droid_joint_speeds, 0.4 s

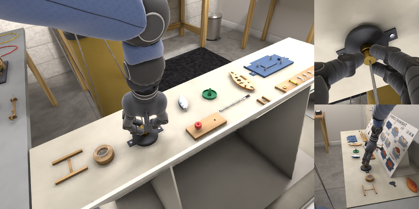R joints 93 34 -119 115 -65 9 -69, 547 -137 53, -31 4 -95, -50 -86 13, 8, tips 0 -15 176, 15 14 177, -15 18 177. Torso joints 828. Base. Camera 912 -294 484, -65 37 -66, 57 82 -10

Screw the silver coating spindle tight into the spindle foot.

[-0.19, 0.49, 0.20, 0.26, 0.35, -0.41, 1.77, 1.00, 0.000, 0.000, 0.000, 0.000, 0.000, 0.000, 0.000, 0.000, 0.000, -0.002, 0.000, 0.000, 0.000]
